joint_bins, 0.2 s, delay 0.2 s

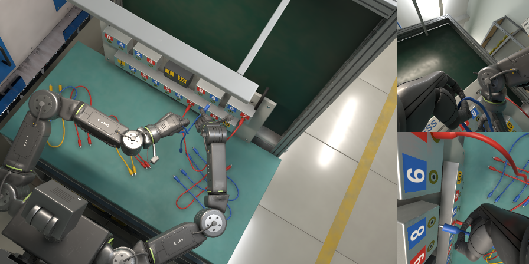R joints 87 39 -74 73 -89 62 -26, 697 -149 255, 59 78 -22, 0 -28 -96, 0, tips 15 31 90, 16 44 92, 5 38 52, -9 36 47, -18 35 42. L joints 114 13 -95 103 27 -59 94, 556 -146 394, 63 -37 -68, -61 30 -73, 0, tips 15 -30 90, 16 -44 92, 5 -38 52, -8 -36 47, -18 -35 43. Torso joints 655. Base. Camera 18 -312 1710, 38 8 -92, 49 -86 13

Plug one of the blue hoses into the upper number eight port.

128 127 128 126 128 128 128 0 128 128 128 128 128 128 128 128 129 128 128 128 128 128 128 128 128 128 128 128 128 128 0 128 128 128 128 128 128 128 128 128 128 128 128 128 128 128 128 128 128 128
